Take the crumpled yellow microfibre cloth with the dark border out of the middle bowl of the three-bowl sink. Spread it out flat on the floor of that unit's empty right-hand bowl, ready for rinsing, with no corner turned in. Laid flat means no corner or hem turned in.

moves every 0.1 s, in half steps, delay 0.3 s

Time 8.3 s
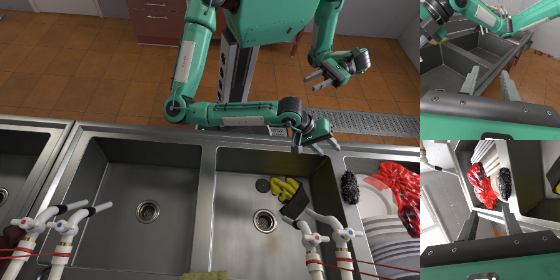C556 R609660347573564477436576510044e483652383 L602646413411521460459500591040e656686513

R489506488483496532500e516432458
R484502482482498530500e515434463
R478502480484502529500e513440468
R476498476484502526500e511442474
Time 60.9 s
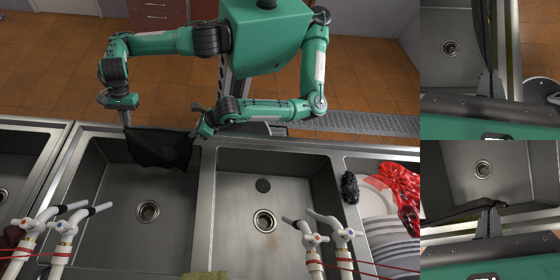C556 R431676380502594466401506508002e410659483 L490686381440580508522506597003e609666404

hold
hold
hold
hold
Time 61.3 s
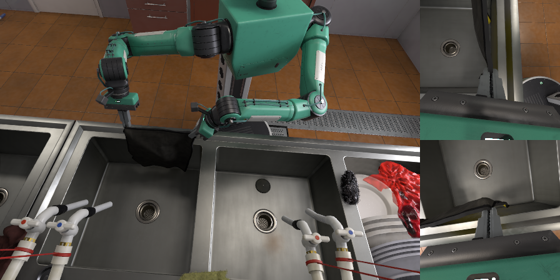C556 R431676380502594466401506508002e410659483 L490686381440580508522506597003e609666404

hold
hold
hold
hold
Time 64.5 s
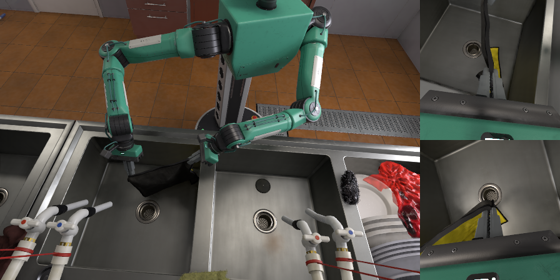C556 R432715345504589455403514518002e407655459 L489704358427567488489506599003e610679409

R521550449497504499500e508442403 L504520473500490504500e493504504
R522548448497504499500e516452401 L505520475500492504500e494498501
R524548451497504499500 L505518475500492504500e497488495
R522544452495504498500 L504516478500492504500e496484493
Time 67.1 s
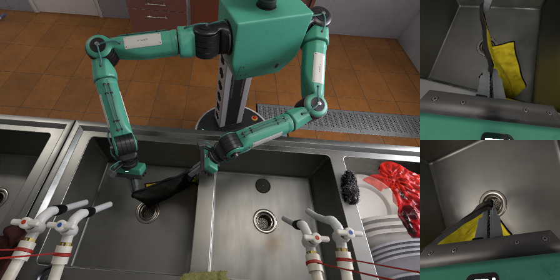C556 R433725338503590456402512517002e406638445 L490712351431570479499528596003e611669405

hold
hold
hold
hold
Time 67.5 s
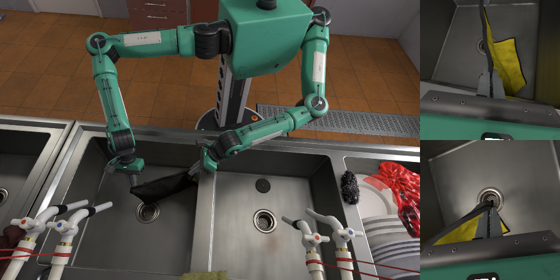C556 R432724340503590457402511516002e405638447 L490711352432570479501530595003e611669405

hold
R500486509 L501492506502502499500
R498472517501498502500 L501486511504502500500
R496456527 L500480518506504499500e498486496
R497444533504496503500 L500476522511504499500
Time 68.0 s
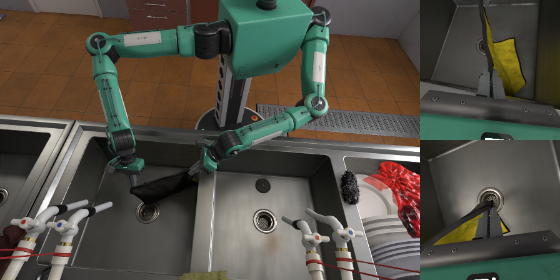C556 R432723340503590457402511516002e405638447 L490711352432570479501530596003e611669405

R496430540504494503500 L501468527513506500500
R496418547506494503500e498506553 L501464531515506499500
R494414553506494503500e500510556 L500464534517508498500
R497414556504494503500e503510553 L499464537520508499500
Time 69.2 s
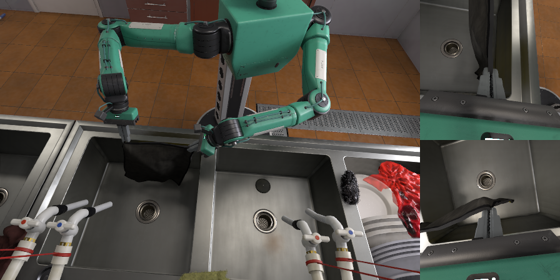C556 R431679371503593462401506509002e407642481 L489694373434573515516494599003e610663403

R504482516
L501496506
hold
hold
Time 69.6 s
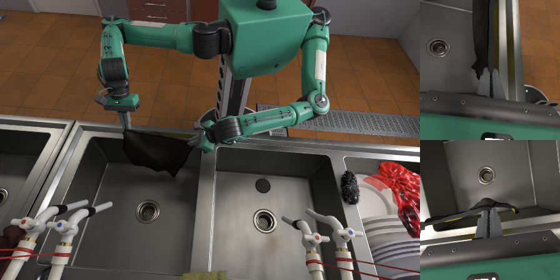C556 R432673376503593463401506509002e408642484 L489693377434572522519487597003e609664403

hold
hold
hold
hold
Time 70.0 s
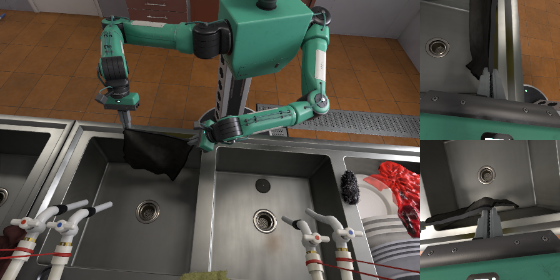C556 R432673376503593463401507509002e408642485 L489693377435572522519487597003e609664403

hold
hold
hold
hold
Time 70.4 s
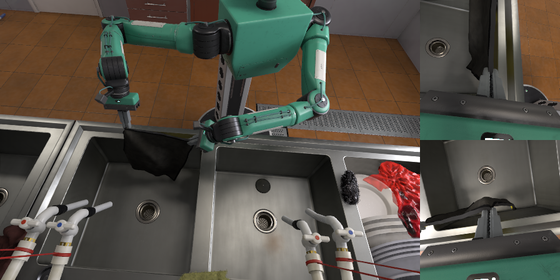C556 R432673376503593463401507509002e408642485 L489693377435572522519487597003e609664403

hold
hold
hold
hold
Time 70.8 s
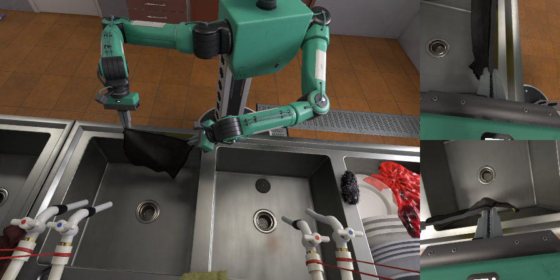C556 R432673376503593463401507509002e408642485 L489693377435572522519487597003e609664403

hold
hold
hold
hold
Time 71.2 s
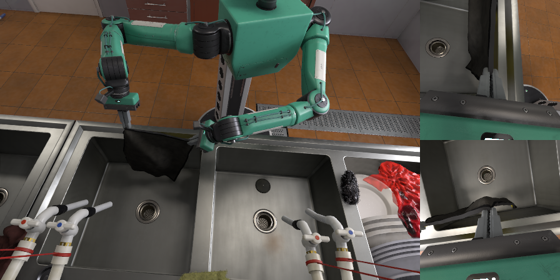C556 R432673376503593463401507509002e408642485 L489693377435572522519487597003e609664403

hold
hold
hold
hold
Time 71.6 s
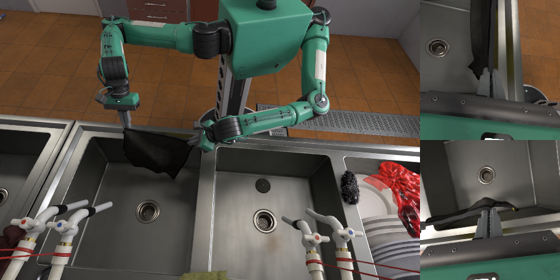C556 R432673376503593463401507509002e408642485 L489693377435572522519487597003e609664403

hold
hold
hold
hold
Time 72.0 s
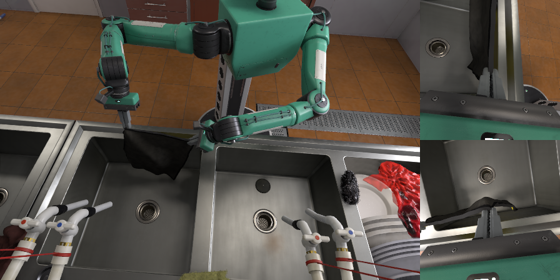C556 R432673376503593463401507509002e408642485 L489693377435572522519487597003e609664403

hold
hold
hold
hold
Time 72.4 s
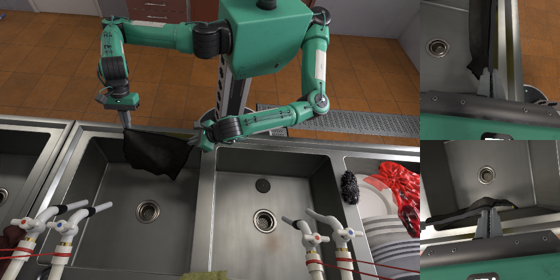C556 R432673376503593463401507509002e408642485 L489693377435572522519487597003e609664403

hold
hold
hold
hold
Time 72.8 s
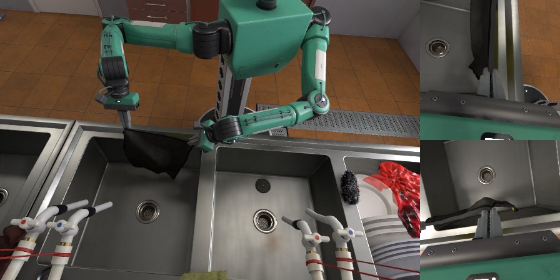C556 R432673376503593463401507509002e408642485 L489693377435572522519487597003e609664403

hold
hold
hold
hold
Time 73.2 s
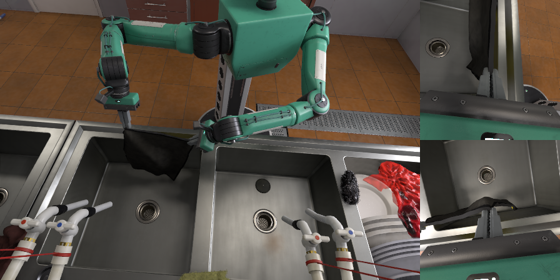C556 R432673376503593463401507509002e408642485 L489693377435572522519487597003e609664403

hold
hold
hold
hold
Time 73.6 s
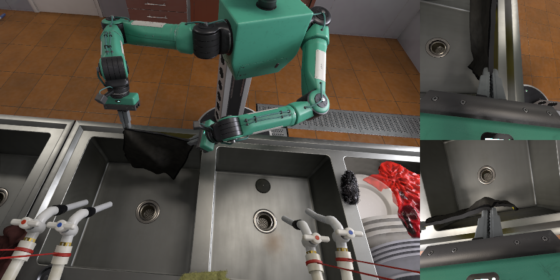C556 R432673376503593463401507509002e408642485 L489693377435572522519487597003e609664403

hold
hold
hold
hold
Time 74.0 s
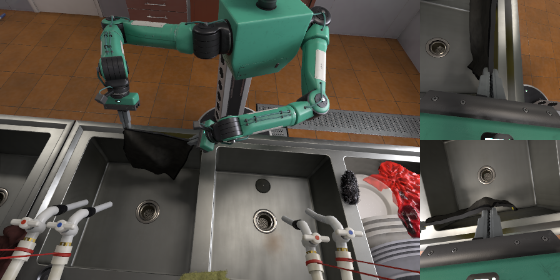C556 R432673376503593463401507509002e408642485 L489693377435572522519487597003e609664403

R501510511 L502504508
R500524522 L504510516503500501500
R500540534 L508520523
R500554538e516512544 L507528526
R498564526e512514536 L504536516498496501500
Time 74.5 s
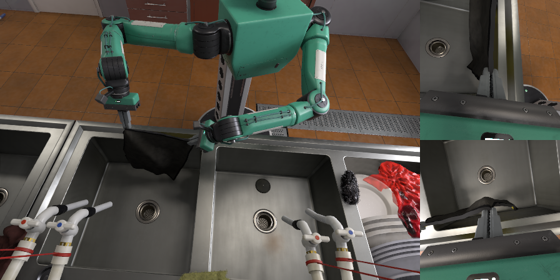C556 R432674377503593463401507509002e408642486 L489693377435572522519487597003e609664403

R495564507e506510511 L502540499496492502500
R494552480 L501534477495486503500
R495532460 L500518457490484503500
R496516450 L499508446488482504500
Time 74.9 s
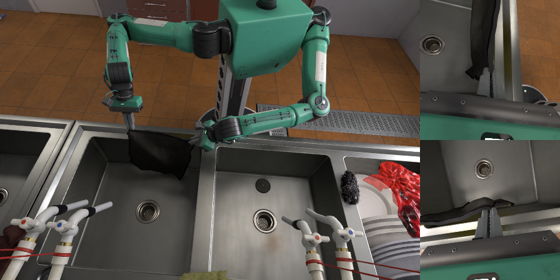C556 R432685383503593462401507509002e411645494 L490699381434572521517487598003e612668404

R495512448 L497506443488482504500
R496510446e485500440 L497504443486484503500e492488497
R498510445e487502437 L499502442483484502500
R499510442 L501502441480486501500
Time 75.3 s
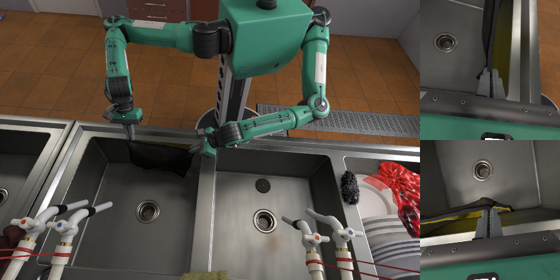C556 R431694376503593463401507509002e408644487 L490704373431571510507493600003e613670405

R498512445 L502502443478486500500
R499510455 L501500454481488499500
R499504469 L501500468487492500500
R500500487 L502498486
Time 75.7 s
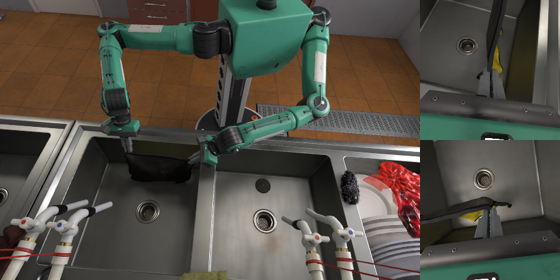C556 R430697362503593463401506509002e405643471 L489706358429570492495506600003e611668404

R501498497
hold
hold
L501498502
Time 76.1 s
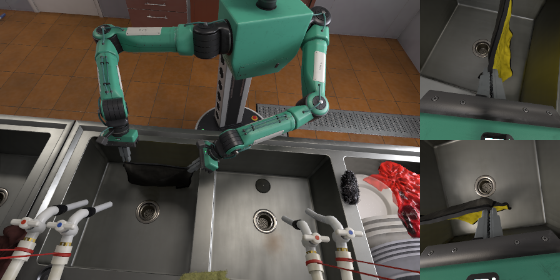C556 R430699356503593463401506509002e405642467 L489706352430569483490514599003e611667404

hold
hold
hold
hold
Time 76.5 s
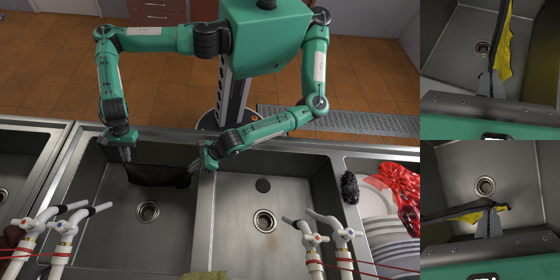C556 R430699356503593463401506509002e405642467 L489706352430569483490514599003e611667404

hold
hold
hold
hold
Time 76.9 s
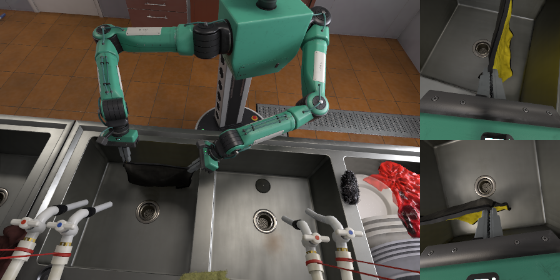C556 R429699356503593463401506509002e405642467 L489706352430569483490514599003e611667404

R501490502 L498500501499498503500
R499482503 L494500501500496504500
R498472501 L489502501500496509500
R496464500e500506500 L487502500502496512500
R496462500e500506496 L485504501503496514500
R496462500e500504496 L485504501503498514500
R498470501 L488504502502498512500e491512505
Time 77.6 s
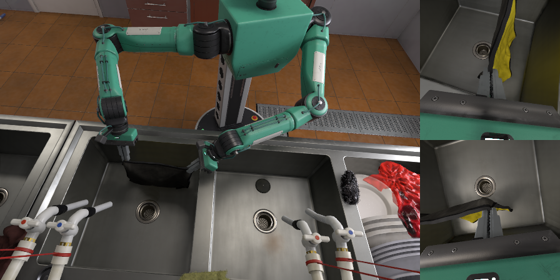C556 R429696356503593463401506509002e405642467 L487707352428567482488513598003e610669405

R498476501 L491500500502498508500e494498501
R500486500 L498498501500498504500
R501492502
hold
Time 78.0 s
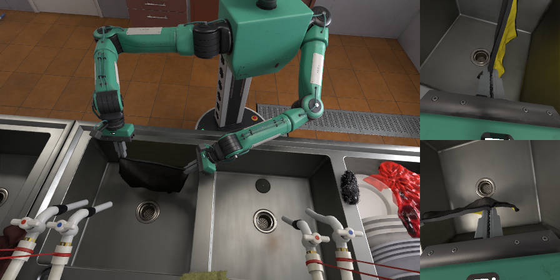C556 R428689356503593463401506509002e405643467 L484708352422560482485509598003e609673407

hold
hold
L501498502
hold
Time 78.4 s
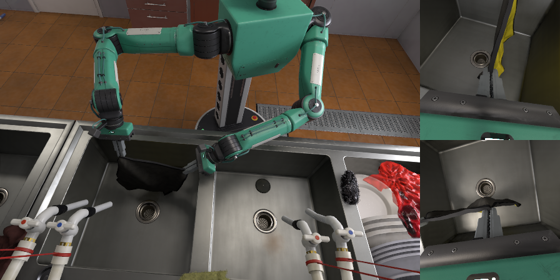C556 R428687355503593463401506509002e405643466 L484708352421559482484509598003e609673406

hold
hold
hold
hold
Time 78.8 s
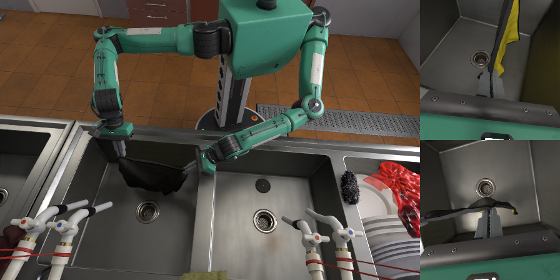C556 R428687355503593463401506509002e405643466 L484708351421559482484509598003e609673406

hold
hold
hold
hold
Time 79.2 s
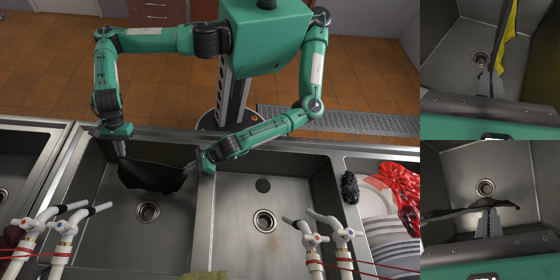C556 R428687355503593463401506509002e405643466 L484708351421559482484509598003e609673406

hold
hold
hold
hold
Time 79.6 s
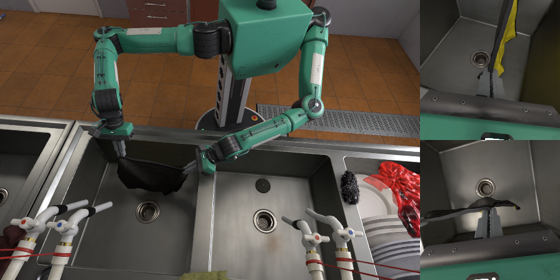C556 R428687355503593463401506509002e405643466 L484708351421559482484509598003e609673406

hold
hold
hold
hold
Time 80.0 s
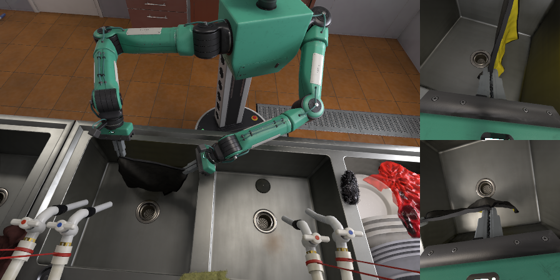C556 R428687355503593463401506509002e405643466 L484708351421559482484509598003e609673406

hold
hold
R502496504 L502496508502502499500
R502494508 L504492512504504498500
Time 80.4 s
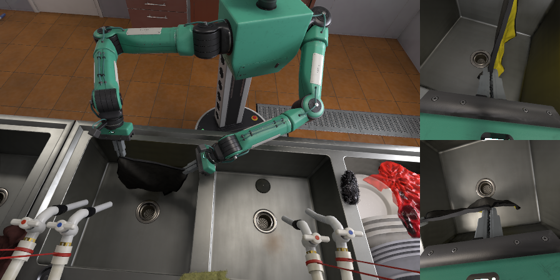C556 R428687355503593463401506509002e405643466 L484708351421559482484509598003e609673406

R505490513 L504488516505506497500
R506488515 L507486521507510496500
R506486520 L508482528512514496500
R508486523500498500500 L510478533513516495500
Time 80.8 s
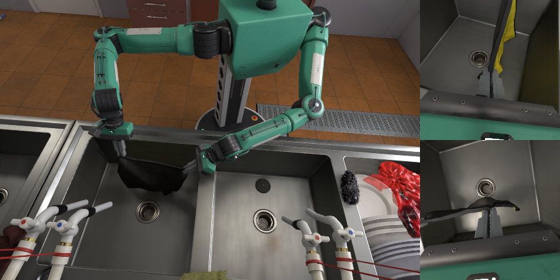C556 R428687356503593463401506509002e405643467 L484708352421560484486508599003e609672406

R509486525 L511474539515518494500
R508488528 L512472544516520492500
R509494529 L511472546519522492500e488478495
R508498528 L512472548519524492500e489470492
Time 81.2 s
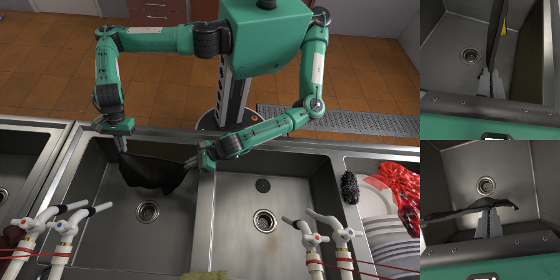C556 R429685359503593463401506508002e405644470 L485705358422563496495501600003e609671406

R507506526 L512474545517522493500e490466489
R505512522 L511478542514518493500e489472492
R503518519 L511480537512516494500e489480497
R501520515 L509482534512514496500e489484497
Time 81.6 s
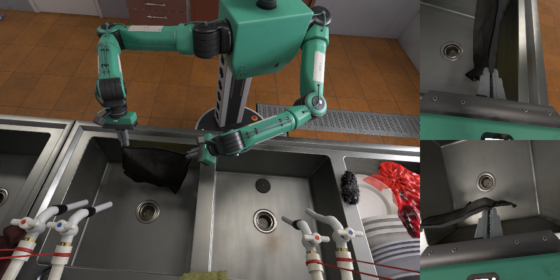C556 R430684365503593463401506508002e406644475 L487699367427566515510488599003e609667404

R499522512 L505486527508510498500e492486497
R500522509 L505490522505506497500e493484495
R499520507 L503492519504504498500e496488497
R500516504 L502496512504504498500
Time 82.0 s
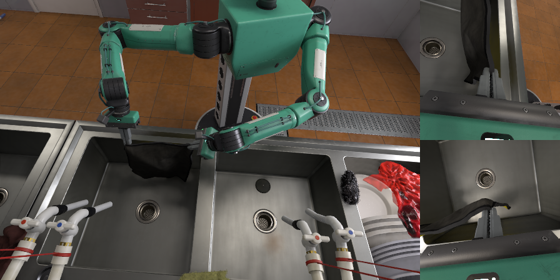C556 R431688369503593463401507508002e407645480 L489695375433567531522478595003e608661403

R499510503 L502496508
R499508503 L501496506
hold
L502498504
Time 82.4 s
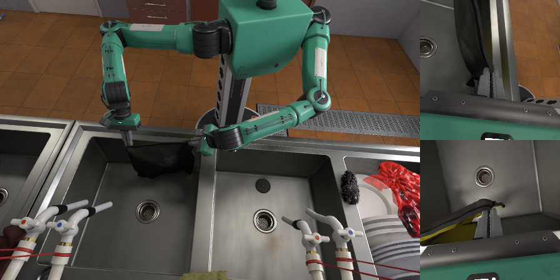C556 R431692370503593463401507508002e407645481 L490694378435567535524475594003e608659402

hold
hold
hold
hold
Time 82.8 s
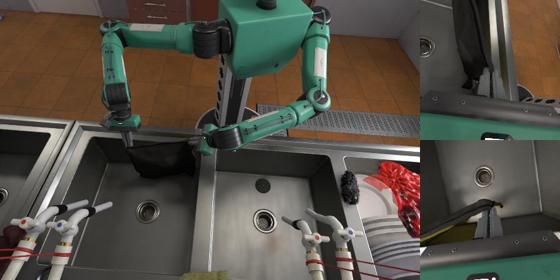C556 R430694370503593463401506508002e407645481 L490694378435567535525475594003e608659402

hold
hold
hold
hold
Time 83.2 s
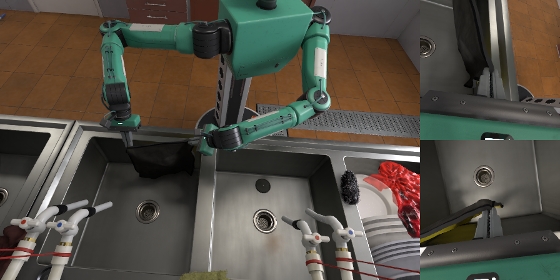C556 R430694370503593463401507508002e407645481 L490694378435567535524475594003e608659402

hold
hold
hold
hold
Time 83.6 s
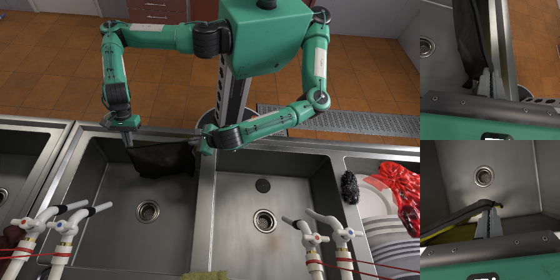C556 R430694370503593463401507508002e407645481 L490694378435567535524475594003e608659402

hold
hold
hold
hold
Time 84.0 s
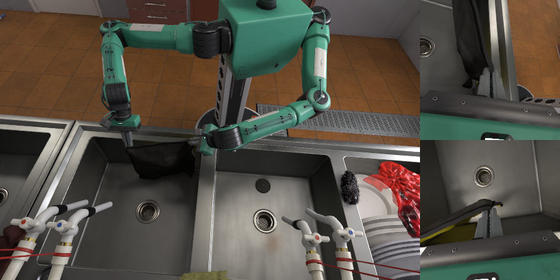C556 R430694370503593463401507508002e407645481 L490694378435567535524475594003e608659402

hold
hold
R504506507498500501500 L505506509496498500500
R506514508 L506514511491494500500
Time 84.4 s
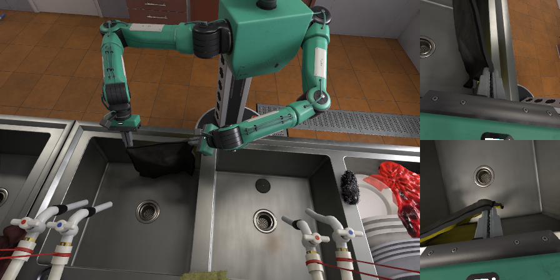C556 R430694370503593463401507508002e407645481 L490694378435567535524475594003e608659402

R505522497497500499500 L504522500487488500500
R502526483497500499500e497508481 L502528483483484502500
R497528468496500500500 L499530469483484502500
R497522459496500500500 L498526458485484501500
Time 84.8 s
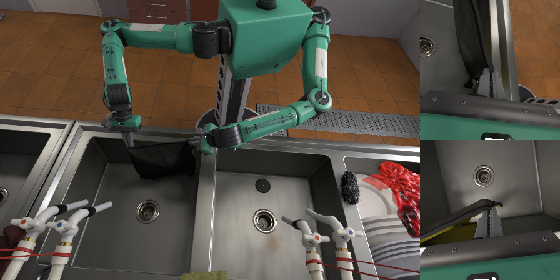C556 R431696370503593462401506508002e407645481 L490696379434568530521479595003e612660402

R497520459496500500500 L497522456487486500500
R497518461494500501500 L499522455488488502500
R499518464494500501500 L500524457486488503500
R501516463496500500500 L503526458486486503500
